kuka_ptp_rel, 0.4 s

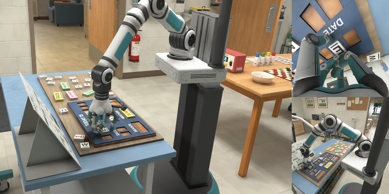R joints -33 51 88 0 41 24, 561 321 46, 0 0 -100, 99 15 0, 49, tips 0 -49 148, -20 7 93, 14 18 148, -14 21 147, 13 4 122. Torso joints 698. Base. Camera 806 1489 684, -33 -87 -37, -94 33 7

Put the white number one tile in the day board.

PTP_REL {A1 0.69, A2 0.27, A3 -4.75, A4 -0.05, A5 4.60, A6 -15.20}
GRIP(50.5)
SET_thumb({thumb_x 0.0, thumb_y 2.1, thumb_z -0.1})
SET_middle({middle_x 0.4, middle_y 2.8, middle_z -0.5})
SET_ring({ring_x -1.1, ring_y 1.1, ring_z 0.0})
